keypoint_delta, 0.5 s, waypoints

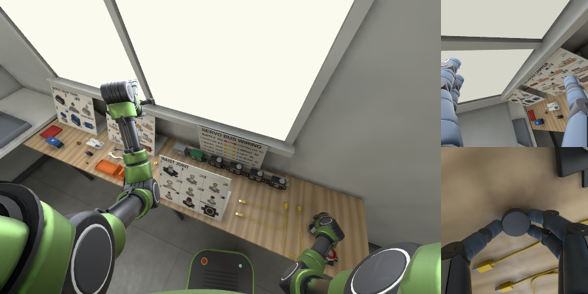R 514 1024 196, -1 100 -2, -57 -2 -82, 29, tips 0 -23 144, 12 24 146, -12 23 146. L -372 497 631, -22 41 89, 10 91 -39, 126, tips 0 75 145, 12 -74 147, -12 -74 147. Base. Camera 1781, 0 81 59, 100 0 0

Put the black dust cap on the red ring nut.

R509436462492499487509500512t500514496i500487496m500487496 L499500500501500500500500500 B500500501
